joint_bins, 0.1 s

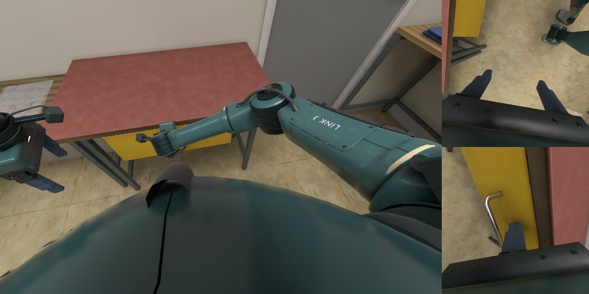R joints 70 -6 -114 66 -151 64 14, 549 78 130, 70 0 -71, 71 -1 70, 0. L joints 100 76 -105 124 88 -84 -32, 361 320 304, 1 1 -100, -98 -18 -1, 90. Torso joints 363. Base. Camera 99 -15 673, 55 -12 -83, -21 -98 0

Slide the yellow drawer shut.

128 128 128 127 128 127 127 0 128 128 128 128 128 128 128 208 128 128 128 128
